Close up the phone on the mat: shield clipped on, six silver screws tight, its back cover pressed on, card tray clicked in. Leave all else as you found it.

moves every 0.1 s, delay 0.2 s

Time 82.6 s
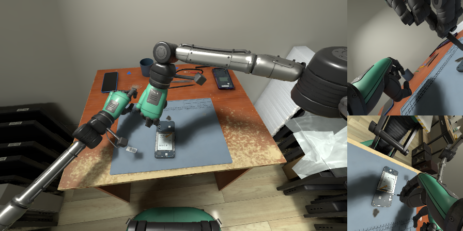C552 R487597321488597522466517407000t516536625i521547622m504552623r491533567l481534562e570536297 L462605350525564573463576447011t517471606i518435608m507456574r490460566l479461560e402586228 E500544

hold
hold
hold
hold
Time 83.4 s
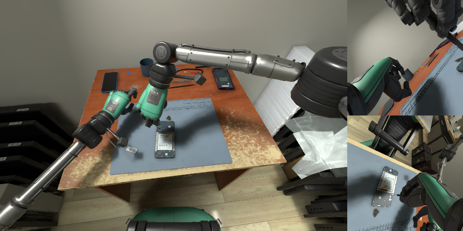C552 R487597321488597522466517407000t516536625i521547622m504552623r491533567l481534562e570536297 L462605350525564573463576447011t517471606i518435608m507456574r490460566l479461560e402586228 E500544

hold
hold
hold
hold
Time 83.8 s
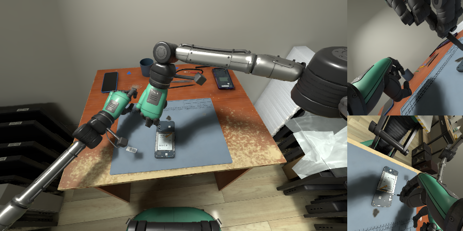C552 R487597321488597522466517407000t516536625i521547622m504552623r491533567l481534562e570536297 L462605350525564573463576447011t517471606i518435608m507456574r490460566l479461560e402586228 E500544

hold
hold
hold
hold
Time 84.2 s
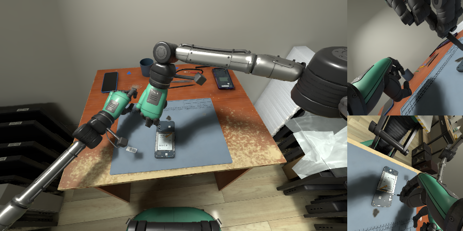C552 R487597321488597522466517407000t516536625i521547622m504552623r491533567l481534562e570536297 L462605350525564573463576447011t517471606i518435608m507456574r490460566l479461560e402586228 E500544

hold
hold
hold
hold
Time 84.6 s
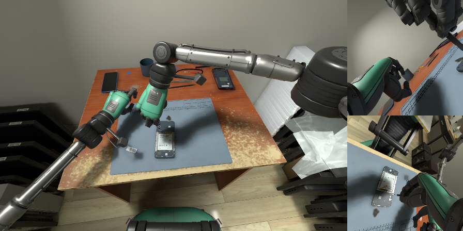C552 R487597321488597522466517407000t516536625i521547622m504552623r491533567l481534562e570536297 L462605350525564573463576447011t517471606i518435608m507456574r490460566l479461560e402586228 E500544

hold
hold
R501500500
hold
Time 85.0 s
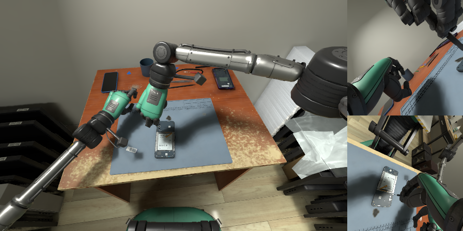C552 R487597321488597522466517407000t516536625i521547622m504552623r491533567l481534562e570536297 L462605350525564573463576447011t517471606i518435608m507456574r490460566l479461560e402586228 E500544

R501501500
hold
hold
hold
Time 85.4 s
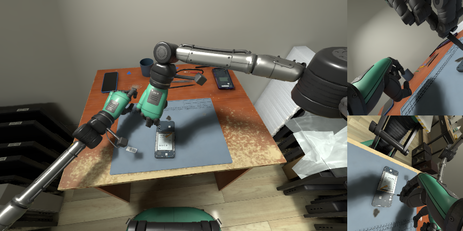C552 R487598321488597522466517407000t516536625i521547622m504552623r491533567l481534562e570536297 L462605350525564573463576447011t517471606i518435608m507456574r490460566l479461560e402586228 E500544

hold
hold
hold
hold
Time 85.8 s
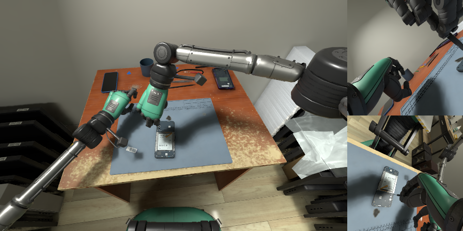C552 R487598321488597522466517407000t516536625i521547622m504552623r491533567l481534562e570536297 L462605350525564573463576447011t517471606i518435608m507456574r490460566l479461560e402586228 E500544

hold
hold
hold
hold
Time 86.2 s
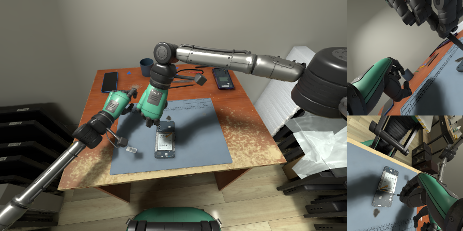C552 R487598321488597522466517407000t516536625i521547622m504552623r491533567l481534562e570536297 L462605350525564573463576447011t517471606i518435608m507456574r490460566l479461560e402586228 E500544

hold
hold
hold
hold
hold
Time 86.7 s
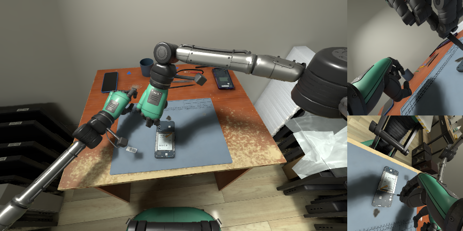C552 R487598321488597522466517407000t516536625i521547622m504552623r491533567l481534562e570536297 L462605350525564573463576447011t517471606i518435608m507456574r490460566l479461560e402586228 E500544

hold
hold
hold
hold
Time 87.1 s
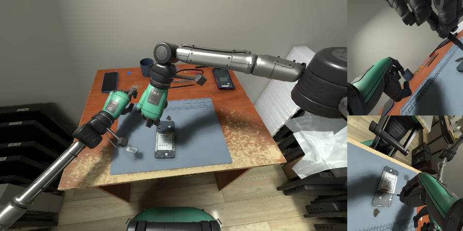C552 R487598321488597522466517407000t516536625i521547622m504552623r491533567l481534562e570536297 L462605350525564573463576447011t517471606i518435608m507456574r490460566l479461560e402586228 E500544

hold
hold
hold
hold
